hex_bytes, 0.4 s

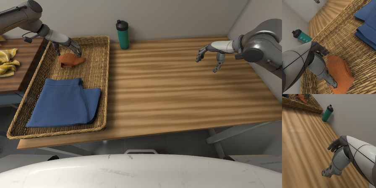R 326 437 442, 0 100 0, -58 0 81, 77, tips 11 4 134, 25 97 136, 6 98 135, -11 98 131. L -440 506 595, -10 99 8, -99 -9 -12, 104, tips 9 10 133, 25 -110 135, 7 -112 135, -12 -113 132. Base. Head 0 58. Camera 1361, 0 85 53, 100 0 0

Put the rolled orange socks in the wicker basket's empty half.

8008008008008008004148008008008008008008008008008008008007D68DA8109397317E9012800800800800800800800800800800800800800800800800800
